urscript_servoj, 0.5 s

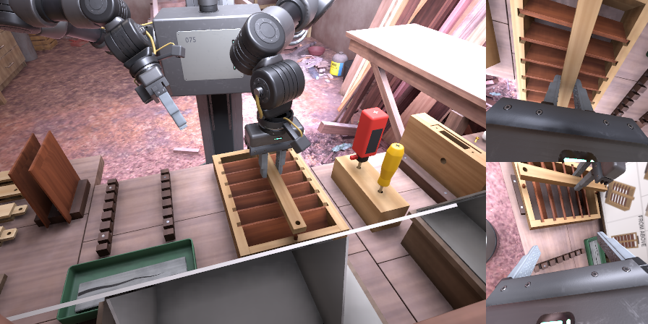R joints 121 30 -98 117 -55 -1 75, 543 -57 191, 45 48 -75, 80 16 58, 110. L joints 120 1 -133 60 -69 49 157, 636 144 111, -4 -1 -100, 21 -98 0, 25. Torso joints 552. Base. Camera 1103 71 530, -77 2 -64, 5 100 -3
servoj([2.1156, 0.5252, -1.7037, 2.0444, -0.9517, -0.0185, 1.3119]) # right
rq_move(0) # right
servoj([2.1007, 0.0223, -2.3291, 1.0522, -1.2043, 0.8574, 2.7484]) # left
rq_move(197) # left
set_torso([0.552])
set_base([0.000, 0.000, 0.0000])

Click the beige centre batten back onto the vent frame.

servoj([2.1156, 0.5238, -1.7046, 2.0426, -0.9526, -0.0174, 1.3126]) # right
servoj([2.0614, 0.0464, -2.2930, 1.0866, -1.1901, 0.7841, 2.7784]) # left
rq_move(255) # left
set_base([0.000, 0.000, 0.0003])
